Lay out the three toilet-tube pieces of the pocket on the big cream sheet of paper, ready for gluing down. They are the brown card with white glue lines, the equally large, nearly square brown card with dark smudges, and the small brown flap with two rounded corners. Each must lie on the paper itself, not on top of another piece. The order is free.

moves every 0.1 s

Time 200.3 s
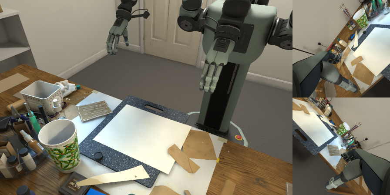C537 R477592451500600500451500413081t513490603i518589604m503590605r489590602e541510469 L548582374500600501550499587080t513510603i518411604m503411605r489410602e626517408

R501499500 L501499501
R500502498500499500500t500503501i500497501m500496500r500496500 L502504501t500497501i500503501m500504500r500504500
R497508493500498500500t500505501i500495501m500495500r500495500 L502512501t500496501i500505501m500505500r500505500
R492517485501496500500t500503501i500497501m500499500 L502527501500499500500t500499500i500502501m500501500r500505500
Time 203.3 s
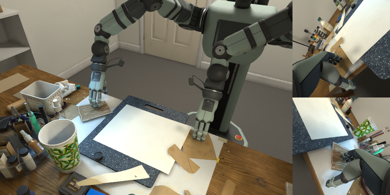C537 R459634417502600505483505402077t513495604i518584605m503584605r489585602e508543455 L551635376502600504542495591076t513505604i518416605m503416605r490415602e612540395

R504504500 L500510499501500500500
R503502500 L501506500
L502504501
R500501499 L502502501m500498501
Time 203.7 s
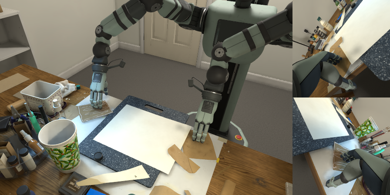C537 R459635417501600505483505402077t513495604i518584605m503584605r489585602e508544455 L551636376502600504541496591076t513505604i518416605m503417605r490415602e611541395

R500502499
L501501501
R501501501501500500500 Lm501498501
Rm500502500 Lm501498501
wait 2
R502501501 L502502501501501500500m500497500
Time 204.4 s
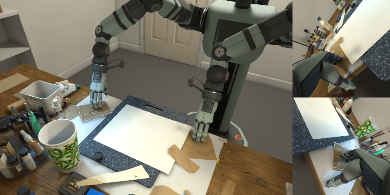C537 R459635417501600505483505401077t513495604i518584605m504584605r489585602e508544455 L551636376502600504541496591076t513505604i518416605m503416605r490415602e611541395

R504501505m499502501 L506501501501503499500
R506501509 L511501501501507499500
R510501516 L517501502501511499500
R514500522501500500500 L523500504501514500500
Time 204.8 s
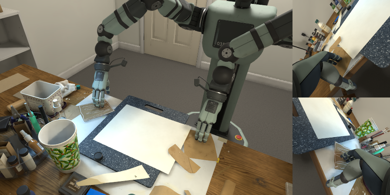C537 R462635421501600504483504402079t513495604i518584605m502589605r489585602e509542455 L555636377503600504552495585078t513505604i518416605m504412605r490415602e615539393

R516500525m501496501 L526500504501515500500m500502501
R515500525m501495501 L526501504501516500500m500503501
R514500524m501495500 L525501503500516499500m500503501
R513501522m501495500 L523501503500515499500m499504500
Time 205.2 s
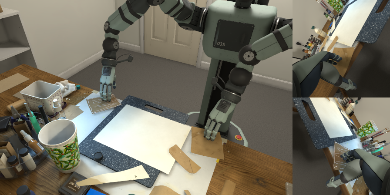C537 R467635431501600505483505402077t513495604i518584605m503585605r489585602e511538456 L565636378504600503569495572078t513505604i518416605m504413605r490415602e628537389

R511501518 L518501502501512500500m499505500
R508500513 L513501502501508500500
R504500507 Lm500504501
hold
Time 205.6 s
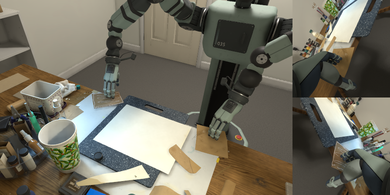C537 R470635435501600505483505402077t513495604i518584605m504583605r489585602e511536457 L569636378503600503576496565077t513505604i518416605m503415605r490415602e636537386

L501501501501500499500
hold
hold
R502501501497500501500t500502500i500498500m500497500r500498500 L501501501498500503500t500497500i500502500m500503500r500502500
R503501501492500501500t500505500i500495500m500495500r500495500 L501502502495500506500t500494500i500505500m500505500r500505500
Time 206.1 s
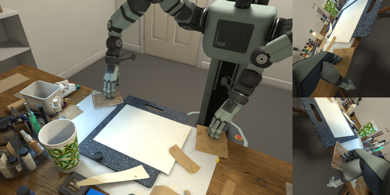C537 R470635435500600504483504401076t513495604i518583605m504583605r490585602e511536457 L569636378502600502576497565075t513504604i518417605m503416605r490416602e637537386

R505502500486500502500t500505500m500495500 L501502502492500510500t500494500r500505500
R505501499483500503500t500505500i500496500m500495500r500495500 L500502503489500513500t500494500i500504500m500505500r500505500
R506502500481500503500t500505500i500496500m500495500r500495500 L499502503488501515500t500494500i500505500m500505500r500505500
R506502500481500503500t500505500i500496500m500495500r500495500e472514529 L499502503488501515500t500494500m500505500r500505500
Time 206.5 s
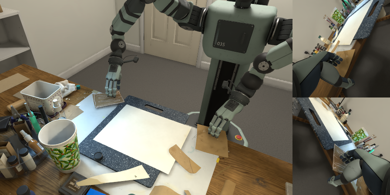C537 R471636434497598481484481403063t513501605i518578605m504577605r490578602e503539465 L568637379485598487575519563062t513497604i518423605m503423605r490422602e639541383

R506503500483500503500t500505500i500496500m500495500r500495500e473514534 L500502503489500514500t500494500i500505500m500505500r500505500
R505502500485500503500t500505500i500496500m500495500r500495500e475513536 L500502503491500512500t500495500i500505500m500505500r500505500
R505501500487500502500t500505500i500495500m500495500r500495500e478515535 L500502503492500511500t500495500i500505500m500505500r500505500e510526489
R504500500489500502500t500504500i500495500m500495500r500495500e483515529 L500502502493500509500t500495500i500505500m500505500r500505500e503524492
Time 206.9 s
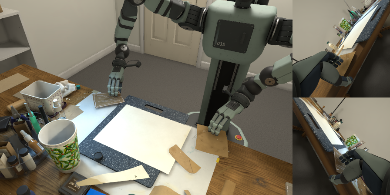C537 R473636434493591460484459410052t513507605i518572605m504570605r490572602e493544479 L567638379469591474570541559049t513491604i518429605m503429605r490428602e643551379

R503501499491500501500t500504500i500495500m500495500r500495500e487514523 L500502501494500507500t500495500i500505500m500505500r500505500e492521495
R502501500492499501500t500504500i500495500m500495500r500495500e489514521 L499500501495500506500i500505500m500505500r500505500e481518498
R502501500493499501500t500504500i500495500m499495500r500495500e489514520 L498500501495500507500t500496500i500505500m500505500r500505500e472521498
R502501500492500501500t500504500i500495500m499495500r500495500 L498500501495501507500i500505500m500505500r500505500e474530498
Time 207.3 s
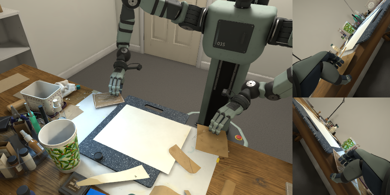C537 R473637433492586449486449415041t513512605i518566605m504564605r490566602e488550489 L567638379461586467566551556038t513486604i517435605m503435605r490434602e637559378

R502501500491500501500t500504500i500495500m500495500r500495500e491518522 L498501502495501508500t500496500i500505500m500505500r500505500e504557493
R502501500491500502500t500504500i500495500m500495500r500495500e491521527 L499500500494501509500i500505500m500505500r500505500e535574492
R502501499490500502500t500504500i500495500m500495500r500495500e492523528 L502499496492499509500t500496500i500505500m500505500r500505500e545574499
R503501499489500502500t500504500i500494500m500495500r500495500e493528527 L501498496491499510500t500496500i500505500m500505500r500505500e538565508
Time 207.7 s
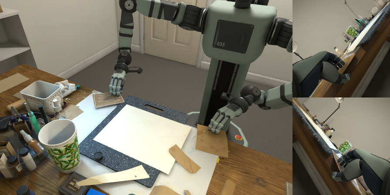C537 R474637432490578438487437423031t513516605i517560605m503558605r490560602e485558499 L567638379453579461560561551028t513482604i517441605m503441605r490440602e645584376

R502503499486500502500t500504500i500494500m500495500r500495500e495538532 L499500497489500512500i500506500m500505500r500505500e532560515
R501503498483500503500t500505500i500494500m500495500r500495500e497547533 L498501497487500515500t500496500i500506500m500505500r500505500e526556520
R499502499481500504500t500505500i500494500m500495500r500495500 L499502498487500516500t499496500i500506500m500505500r500505500e519549522
R499501499482500504500t500505500i500494500m500495500r500495500e501545504 L500503498488500515500t499496500i500506500m500506500r500505500e513540522
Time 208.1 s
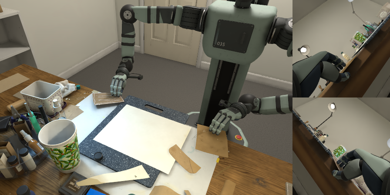C537 R473638431487561422490421440019t513521605i517553606m503552605r490554602e483575511 L565639378440562449547579540018t513478604i517448606m503447606r490446602e656608383

R502502498484499503500t500505500i500494500m500495500r500495500 L500503498489500513500t500496500i500506500m500506500r500505500e508530518
R503501498486500502500t500505500i500494500m500495500r500495500 L499501499491500511500t500496500i500506500m500506500r500505500e503522515
R502500499490500501500t500505500i500494500m500494500r500495500 L499500500494500508500t500495500i500506500m500506500r500505500e502515511
R500498500495500501500t499505500i500494500m500494500r500495500e504515509 L500498500497500504500t500495500i500507499m500506499r500505500
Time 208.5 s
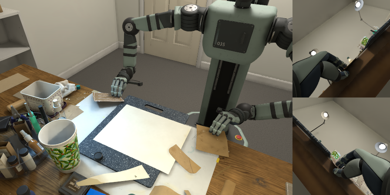C537 R473638430485544412492410456008t513527605i518546606m503548606r490548602e485589513 L565639377432545442534589529006t513473604i517454606m503453606r490452602e659618390

R500497499t499506500i500493499m500493499r500495500 L501497500t500495500i500507498m500506499r500505500e504504503
R501497499499500500500t500506500i500493498m500493499r500495500e501502506 L501497500t500495500i500506498m500507499r500505500e506503503
R501496499t500506500m500492499r500494500e501500506 L501497500t500494500m500506500r500505500e506503504
R501496500t500508500r500495500e501499506 L500496500t500493500r500505500e504502503
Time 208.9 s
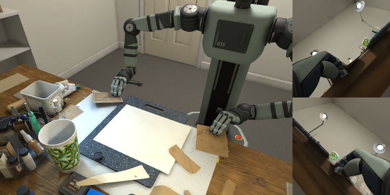C537 R473637430485542411493409458000t512530606i518542605m503543607r490542603e486590516 L565638377432544442533590528000t512470605i518458605m503458606r490458602e661619391

R501496500t500508498m501496498e501498505 L500496500i500502499m501502499e504501502
R501497500t501514495i499492497m501495497e501499505 L501496500t501490497i499504499m501505498e504502502
R501496500t502518493i499490495m501493496e501499505 L501496500499500501500t501486495i499507497m501506497e504502502
Ri499490496m501493497e501498504 L501496500t501490497i499506498m500505498e504503503
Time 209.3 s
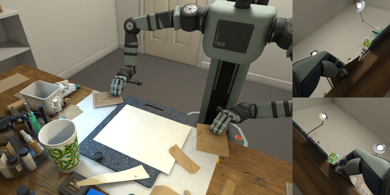C537 R473635429485542411493409458000t512531606i519541605m503541606r490539603e486590518 L564636377431543442533590528000t512470606i518458605m503460606r490462602e662620392

R501497500i498491496 L501497500e504502503
Lt501489496e504502503
R501498500 Lt501489497
Re501501504
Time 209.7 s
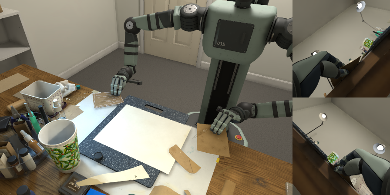C537 R473635429485542411493409458000t512531605i519540605m504540607r490539603e486590518 L564636377431543441533590528000t512470606i518459605m503461606r490462602e664621394

hold
hold
hold
hold
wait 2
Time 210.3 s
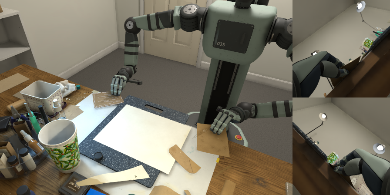C537 R473634429485542411493409458000t512531606i519539604m504540606r490539603e487590520 L564636377431543441533590528000t512470606i518459605m503461606r490462602e664621393

hold
hold
hold
hold
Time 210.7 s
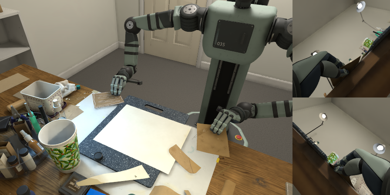C537 R473635429485542411493409458000t512531606i519539604m504540606r490539603e487590520 L564636377431543441533590528000t512470606i518459605m503461606r490462602e664621393

hold
hold
hold
hold
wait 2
